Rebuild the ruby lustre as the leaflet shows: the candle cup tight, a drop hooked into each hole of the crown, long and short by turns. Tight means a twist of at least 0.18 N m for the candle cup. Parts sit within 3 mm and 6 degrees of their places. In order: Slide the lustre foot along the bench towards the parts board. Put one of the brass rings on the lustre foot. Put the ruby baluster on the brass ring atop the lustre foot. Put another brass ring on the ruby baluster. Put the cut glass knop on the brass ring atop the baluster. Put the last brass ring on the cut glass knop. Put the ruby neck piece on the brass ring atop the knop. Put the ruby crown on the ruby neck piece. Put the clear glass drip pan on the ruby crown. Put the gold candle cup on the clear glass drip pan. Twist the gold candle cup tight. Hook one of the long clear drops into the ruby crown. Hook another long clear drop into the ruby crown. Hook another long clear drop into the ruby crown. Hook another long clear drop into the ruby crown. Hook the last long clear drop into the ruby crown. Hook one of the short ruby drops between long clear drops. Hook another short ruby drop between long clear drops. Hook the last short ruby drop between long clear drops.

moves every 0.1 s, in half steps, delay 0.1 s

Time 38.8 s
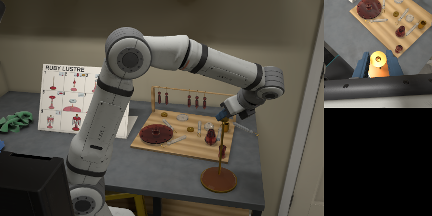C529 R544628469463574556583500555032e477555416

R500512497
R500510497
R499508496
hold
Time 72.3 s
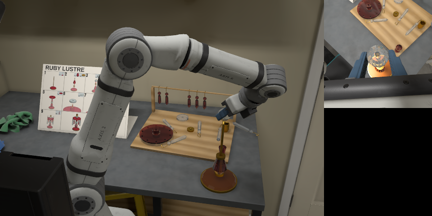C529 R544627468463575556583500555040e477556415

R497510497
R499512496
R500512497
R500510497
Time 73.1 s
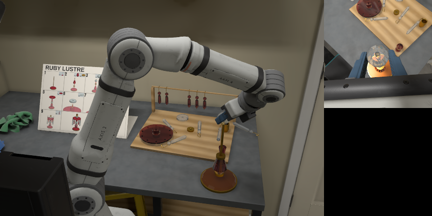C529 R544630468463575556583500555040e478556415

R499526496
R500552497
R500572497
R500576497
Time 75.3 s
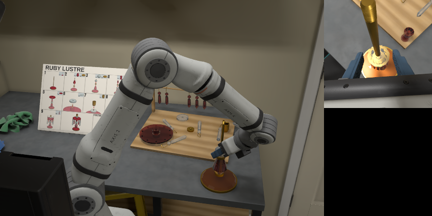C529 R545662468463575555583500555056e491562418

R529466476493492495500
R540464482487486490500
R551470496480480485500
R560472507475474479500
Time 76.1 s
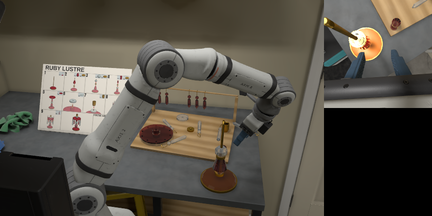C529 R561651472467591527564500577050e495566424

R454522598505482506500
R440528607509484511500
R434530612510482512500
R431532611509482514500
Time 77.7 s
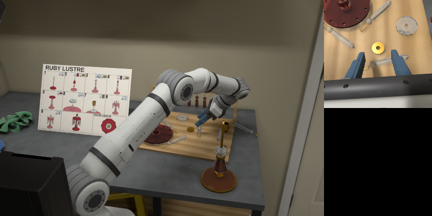C529 R533678544436574519528500596050e506602469

hold
R487514500
R473530505
R465538508
R467536507
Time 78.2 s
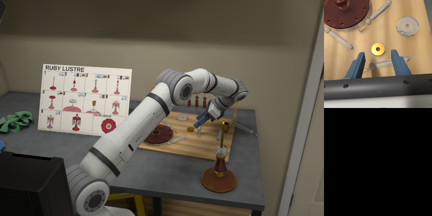C529 R530682544436574519528500596050e504601470

R471532503
R477526504
R487516500
hold
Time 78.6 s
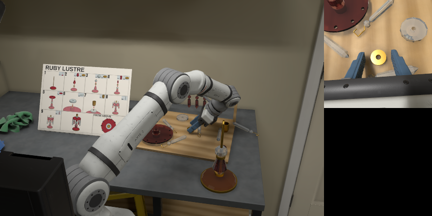C529 R525688546436574519528500596050e503601472

hold
R500500497500500500460
R499500498500500500460
R497500497500500500460
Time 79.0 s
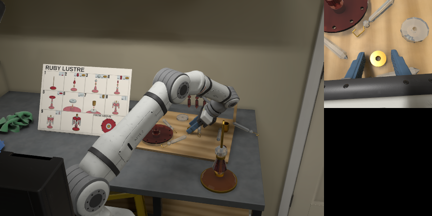C529 R525688546436574519528500596042e503601472

R497500497500500500460
hold
hold
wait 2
R501482492
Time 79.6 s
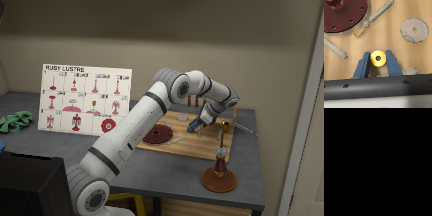C529 R525688546436574519528500596030e503601472

R503460482500504500500
R511440463502512499500
R517430445502520499500
R522416430499524498500
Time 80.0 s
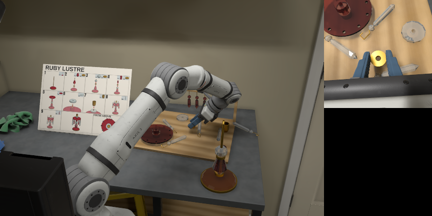C529 R527678540438575524536499593030e501591465

R524406423499526498500
R525404414499528498500
R526408409500528500500
R525412404500526500500
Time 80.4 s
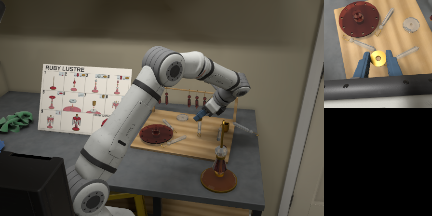C529 R532658523445575536554499584030e495574448

R524416400498524501500
R524422394498524501500
R523428390500524500500
R523432387501522502500
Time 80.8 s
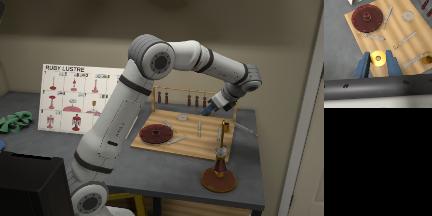C529 R537644505451575544566500575030e489565436

R522434386501522502500
R523436387500522503500
R522438391500522500500
R519452407500518500500
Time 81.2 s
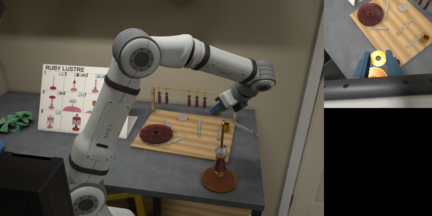C529 R542628480460575553579499561030e479557420

R514468426500512500500
R511498454498508501500
R505520475
R501522489
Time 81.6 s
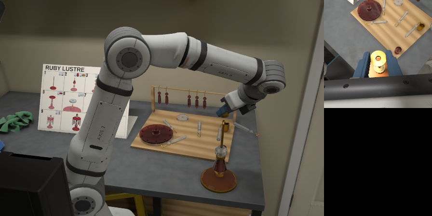C529 R544626469463575555583500556030e477555416

hold
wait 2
R500502497
R500504497
R500506497
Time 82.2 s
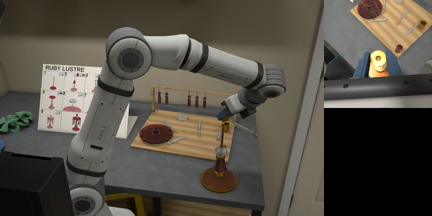C529 R544627469463575555583500556030e477556416

R500510497
R500510497
R500510497
R500510497
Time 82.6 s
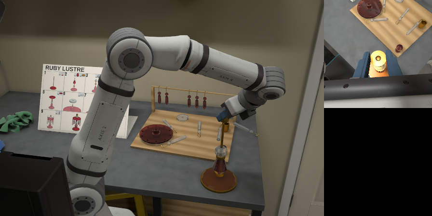C529 R544628469463575555583500556030e478556416

R499512498
R500512497
hold
hold
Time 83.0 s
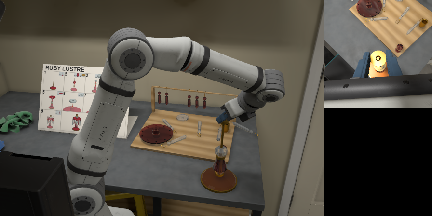C529 R544630469463575555583500556030e478556416

hold
R500526497
R500552497
R500572497
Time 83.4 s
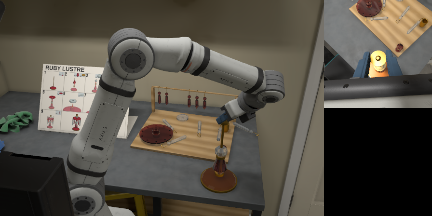C529 R544632469463575555583500556030e479556416

R500574497
R500576497
R500570497
R500552497
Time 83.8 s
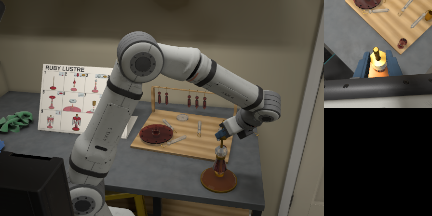C529 R544649469463575555583500556030e486559417

R500532497
R500516497
hold
hold
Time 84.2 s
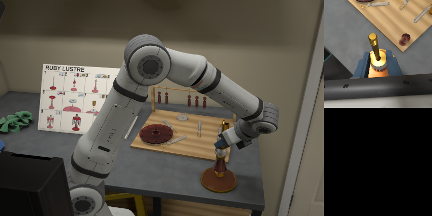C529 R544655469463575555583500556030e488560418

hold
R500500497502500499517
hold
hold
R500502497
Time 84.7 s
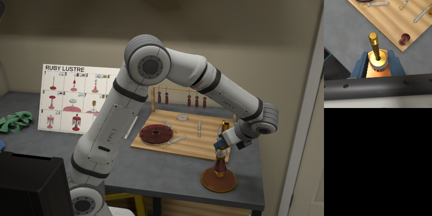C529 R544654469463575556583499556046e487560418

hold
hold
R508494491
R520478481498502501500
R542476478497506500500
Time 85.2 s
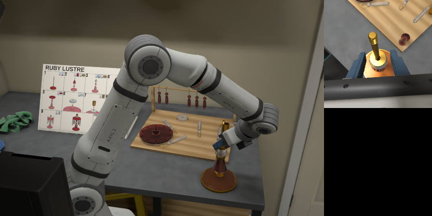C529 R545654469463575556583499556047e488560417

R564486486496508498500
R576508504495510497500
R577526524495510497500
R554542543497506497504
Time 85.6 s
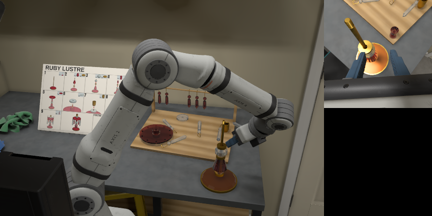C529 R559652467467577555586500551047e496565418

R519554560502500499500
R487566573504494502500
R470570582507490502500
R469564575505492503504
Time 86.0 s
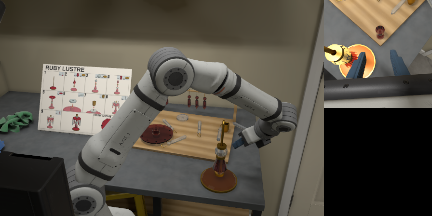C529 R561663481466576555585500552049e503572425

R475548554504494502497
R486528530503496500500
R493512511
hold
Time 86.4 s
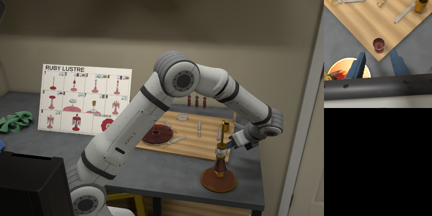C529 R557672491463575555583500556048e505575430

hold
hold
hold
hold
R493516511
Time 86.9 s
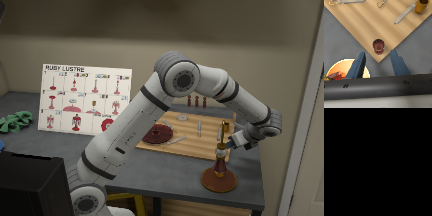C529 R557672491463575556583500556048e505574430

R485530523
R480540529
R483538527
R485534523
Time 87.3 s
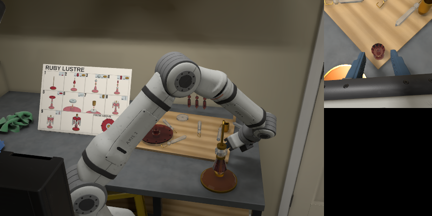C529 R554678496463575555583500556048e505576433

R487528519
R492516509
hold
hold
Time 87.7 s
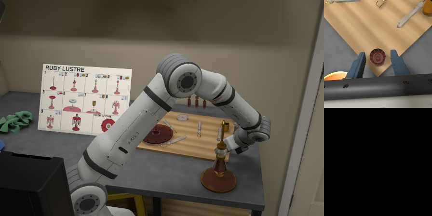C529 R552682499463575556583500556048e507578436

R499500496500500500460
R499500496500500500460
R499500498500500500460
R499502498500500500463
hold
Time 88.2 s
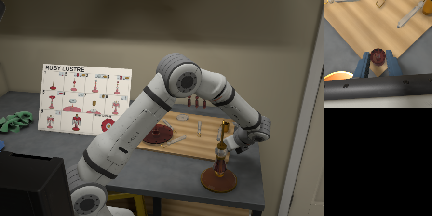C529 R552682499463575555583500556030e506578436

hold
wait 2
R501480494
R504456492501500502500
R510422484
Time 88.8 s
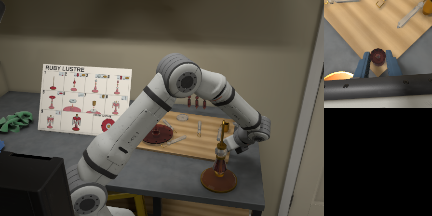C529 R552680499463575555583500556030e505576435

R517402473504500502500
R522384467504500502500
R520380465504500502500
R516378463
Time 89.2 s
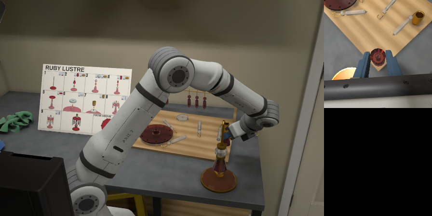C529 R556659494462573557583500555030e499569429

R508378457503500503500
R491384445501500502500
R473394436500500500500
R457408429499500498500
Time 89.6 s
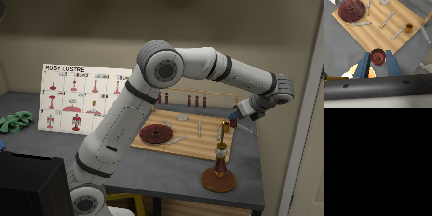C529 R556634485462572558583500555029e490562422

R448422428496498498500
R452444436
R461464449497498500500
R478494467
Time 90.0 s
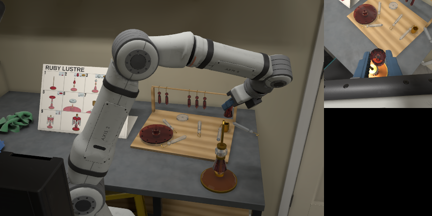C529 R547619472463574557583499555029e477556416

R488518482
R495522491
R499510496499500498500
hold
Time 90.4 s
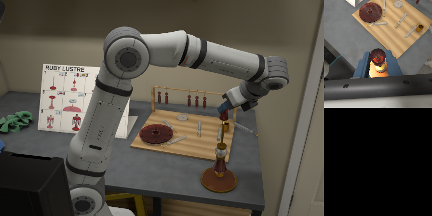C529 R544621468462574556583500556029e476555415

hold
hold
R499504498
R499508498
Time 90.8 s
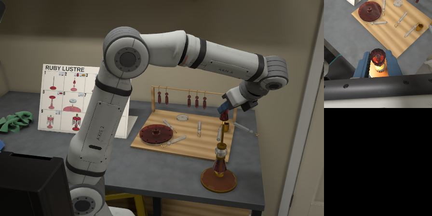C529 R544621469463574556583500556029e476555415

R499510498
R499510496
R499510496
R500512497
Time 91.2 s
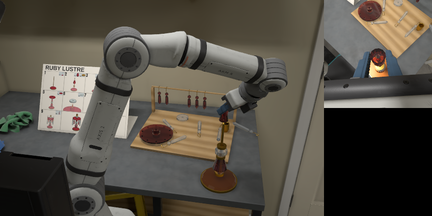C529 R544622469463574556583499556029e476555415

R500512497
R500510497
hold
hold
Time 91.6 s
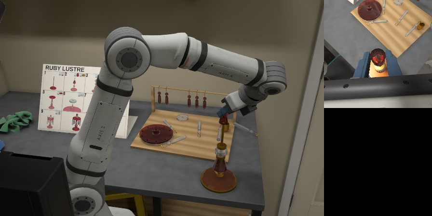C529 R544624469463574556583500556029e477555415

hold
R499524496
R500548497
R500566497
R500570497
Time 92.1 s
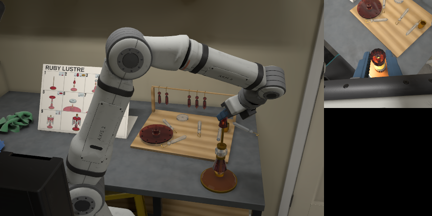C529 R544630469463574556583499556029e479556416

R499570496
R500564497
R500546497
R500530497
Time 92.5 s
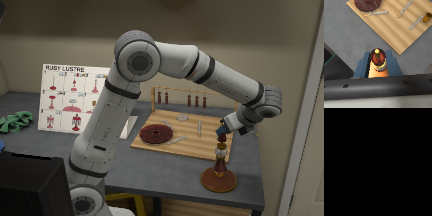C529 R544644469463574556583500556029e483558417

R500514497
hold
hold
hold
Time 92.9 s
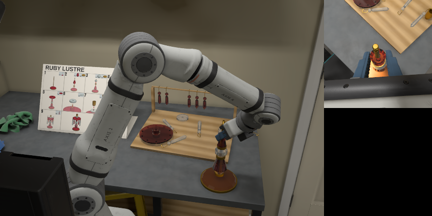C529 R544646469463574556583499556029e484559417

R499500496500500500515
hold
hold
hold
hold
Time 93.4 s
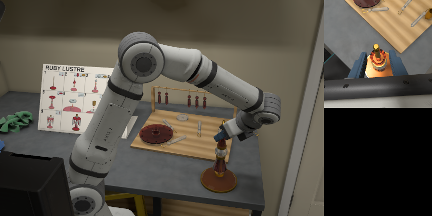C529 R544646468463575556583500556044e484558417

hold
R504492492
R509472482
R512448480
R507426489499500498500
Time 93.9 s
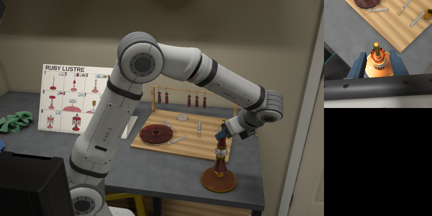C529 R546641466463574556583500556044e483558416

R495406504496500498500
R486388517496500498500
R470384530499498498504
R449390542504498502500
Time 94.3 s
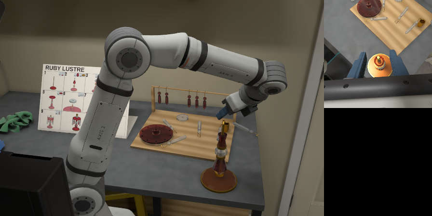C529 R543619470464576554583500556044e474554415

R427406556508496506500
R409426562513496510500
R401452569517496512500
R397474573517498512500
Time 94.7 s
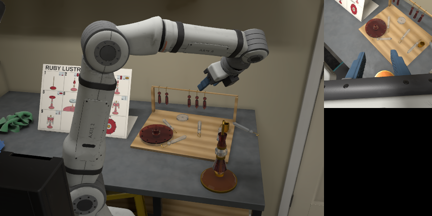C529 R526603483459570558582500558048e461551415

R402506576513502510500
R415546576508508506500
R434582568504512502500
R453606560499514498500
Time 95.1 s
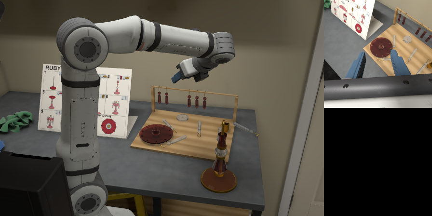C529 R508610498459565564584500554048e451549414

R464618553495516497500
R468624552495518497500
R467624551493518495500
R468624550493516495500
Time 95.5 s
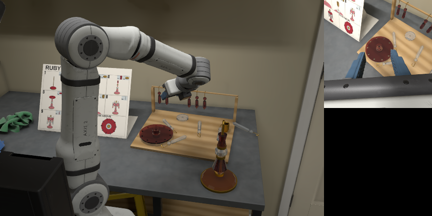C529 R501634510468568566590500544048e453550418

R468626550492516496500
R468626550492518496500
R469622547493518498500
R470614543495516497500
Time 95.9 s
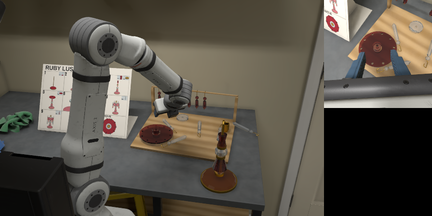C529 R494658521476572565594500534048e460552428

R477596535495512497500
R482570522495508497500
R490540510497506500500
R496518501
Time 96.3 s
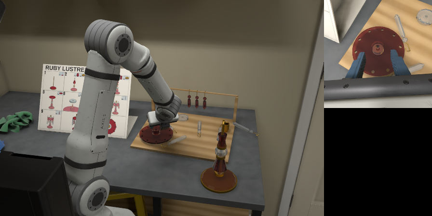C529 R490673527482574564596500528048e464556438

hold
hold
hold
R498518510
R492532522
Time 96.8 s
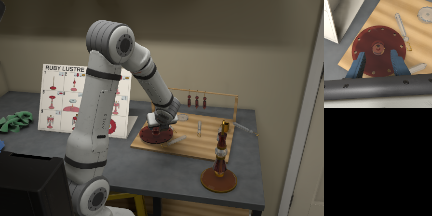C529 R490673527482574565596500527048e465556440

R490542529
R489538527
R492532522
R493526519
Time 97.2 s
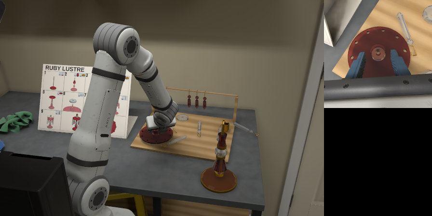C529 R488681533482574564596500527048e468560448

R496516511
hold
hold
R499502496500500500460
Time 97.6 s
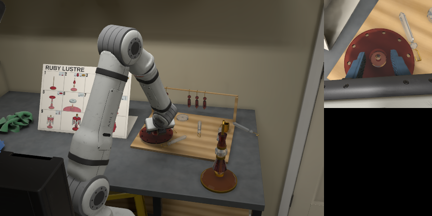C529 R488684535482574565596500527048e469562450

R500502497500500500460
R500502497500500500460
R500500497500500500460
R499500496500500500463
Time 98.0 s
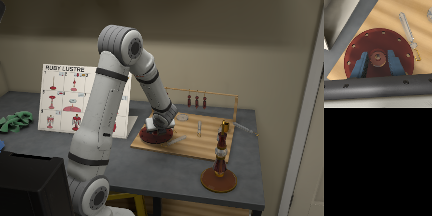C529 R488684535482574564596500527032e469562450

hold
hold
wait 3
R504482492502498499500
R512460483502496499500
